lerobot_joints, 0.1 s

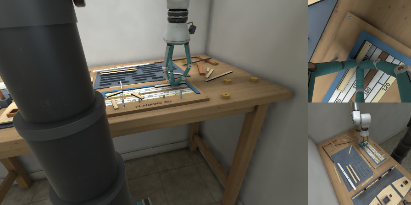R joints 39 78 -85 124 -133 58 65, 258 -310 847, 11 0 -99, -99 10 -11, 2, tips 0 -12 199, 4 3 199, -4 3 199. Torso joints 528. Base. Camera -240 -78 1070, 84 -25 -49, -32 -95 -6
{"j1.pos": 39.3, "j2.pos": 78.2, "j3.pos": -85.0, "j4.pos": 124.5, "j5.pos": -133.5, "j6.pos": 57.9, "j7.pos": 64.6, "grip.pos": 1, "thumb_x.pos": 0.0, "thumb_y.pos": -12.5, "thumb_z.pos": 198.7, "index_x.pos": 4.4, "index_y.pos": 3.0, "index_z.pos": 198.8, "middle_x.pos": -3.8, "middle_y.pos": 2.9, "middle_z.pos": 199.1, "t1.pos": 528.3, "forward.pos": 0.0, "left.pos": 0.0, "turn_left.pos": 0.0}

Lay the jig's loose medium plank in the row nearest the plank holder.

{"j1.pos": 39.7, "j2.pos": 78.0, "j3.pos": -85.1, "j4.pos": 124.0, "j5.pos": -132.9, "j6.pos": 58.2, "j7.pos": 64.1, "grip.pos": 3, "thumb_x.pos": 0.0, "thumb_y.pos": -0.1, "thumb_z.pos": 194.6, "index_x.pos": -11.3, "index_y.pos": -6.6, "index_z.pos": 191.4, "middle_x.pos": 12.1, "middle_y.pos": -7.1, "middle_z.pos": 191.6, "t1.pos": 528.3, "forward.pos": 0.0, "left.pos": 0.0, "turn_left.pos": 0.0}
